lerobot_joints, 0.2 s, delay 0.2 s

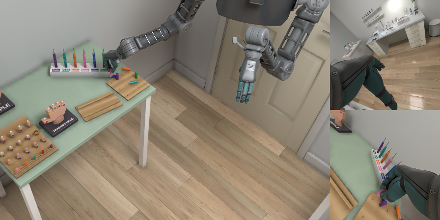R joints -19 10 38 109 -17 -94 80, 225 -620 869, 1 0 -100, -44 -90 0, 4, tips 16 36 124, 24 55 125, 6 55 126, -10 41 58. L joints 25 -9 -37 120 -16 -115 29, 459 -3 1137, 0 0 -100, -100 0 0, 96, tips 15 12 123, 21 -106 124, 4 -106 125, -13 -107 122. Torso joints 466. Base. Camera 1638 -170 2301, -65 -7 -76, -19 98 7
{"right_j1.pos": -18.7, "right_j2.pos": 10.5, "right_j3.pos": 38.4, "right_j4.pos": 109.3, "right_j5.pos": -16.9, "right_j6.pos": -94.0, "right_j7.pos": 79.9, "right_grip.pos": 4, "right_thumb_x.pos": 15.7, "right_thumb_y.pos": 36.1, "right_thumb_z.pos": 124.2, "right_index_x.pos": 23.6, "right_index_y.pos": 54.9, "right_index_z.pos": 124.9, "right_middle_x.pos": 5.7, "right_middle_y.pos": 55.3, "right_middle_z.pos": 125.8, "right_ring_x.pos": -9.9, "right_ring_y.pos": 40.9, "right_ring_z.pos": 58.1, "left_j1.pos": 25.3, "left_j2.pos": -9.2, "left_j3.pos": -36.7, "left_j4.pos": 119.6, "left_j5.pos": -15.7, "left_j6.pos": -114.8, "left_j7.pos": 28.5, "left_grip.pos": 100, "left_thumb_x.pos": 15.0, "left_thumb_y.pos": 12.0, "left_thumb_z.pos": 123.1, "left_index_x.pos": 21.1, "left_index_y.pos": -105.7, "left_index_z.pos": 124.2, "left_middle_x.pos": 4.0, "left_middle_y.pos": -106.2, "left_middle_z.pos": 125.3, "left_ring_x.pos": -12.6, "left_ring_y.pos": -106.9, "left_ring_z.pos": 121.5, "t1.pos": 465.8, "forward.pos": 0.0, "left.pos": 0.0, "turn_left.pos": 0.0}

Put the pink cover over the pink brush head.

{"right_j1.pos": -19.3, "right_j2.pos": 11.4, "right_j3.pos": 38.3, "right_j4.pos": 109.9, "right_j5.pos": -15.8, "right_j6.pos": -94.9, "right_j7.pos": 80.2, "right_grip.pos": 0, "right_thumb_x.pos": 16.0, "right_thumb_y.pos": 47.7, "right_thumb_z.pos": 120.5, "right_index_x.pos": 22.2, "right_index_y.pos": 48.9, "right_index_z.pos": 122.5, "right_middle_x.pos": 5.9, "right_middle_y.pos": 49.2, "right_middle_z.pos": 123.0, "right_ring_x.pos": -9.9, "right_ring_y.pos": 42.1, "right_ring_z.pos": 55.7, "left_j1.pos": 25.4, "left_j2.pos": -9.3, "left_j3.pos": -36.7, "left_j4.pos": 119.6, "left_j5.pos": -15.8, "left_j6.pos": -114.8, "left_j7.pos": 28.5, "left_grip.pos": 100, "left_thumb_x.pos": 15.0, "left_thumb_y.pos": 12.0, "left_thumb_z.pos": 123.1, "left_index_x.pos": 21.1, "left_index_y.pos": -105.7, "left_index_z.pos": 124.2, "left_middle_x.pos": 4.0, "left_middle_y.pos": -106.2, "left_middle_z.pos": 125.3, "left_ring_x.pos": -12.6, "left_ring_y.pos": -106.9, "left_ring_z.pos": 121.5, "t1.pos": 465.6, "forward.pos": 0.0, "left.pos": 0.0, "turn_left.pos": 0.0}
